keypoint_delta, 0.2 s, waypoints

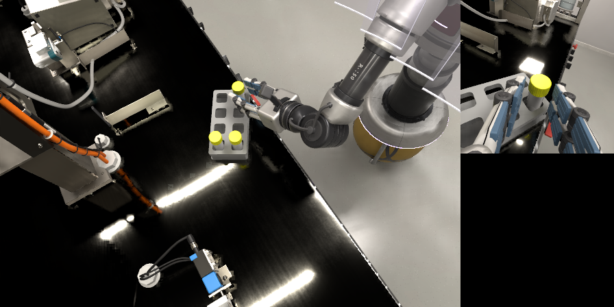R -60 733 468, -64 42 64, 70 -1 71, 42. Camera 807, -12 91 38, 99 13 0

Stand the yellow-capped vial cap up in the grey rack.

R511469490501502498501503498
